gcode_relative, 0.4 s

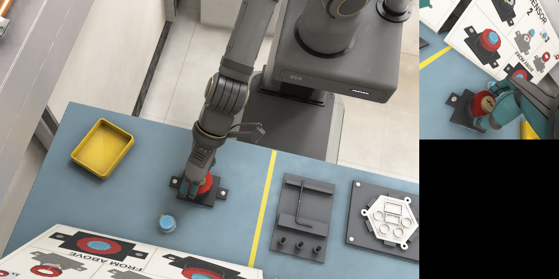R 512 -199 48, -2 -1 -100, 95 -31 -1, 48, tips 12 10 105, 17 71 105, 3 70 105. Base. Camera 815 -124 929, -41 -8 -91, -24 97 2

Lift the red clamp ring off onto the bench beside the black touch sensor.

G91 G1 X-0.3 Y-1.9 Z4.1 A0.0 B-0.3 C45.9 S33.0
M100 (thumb) -0.1 -5.0 2.0
M100 (index) 0.6 5.2 1.8
M100 (middle) -0.2 0.9 0.8
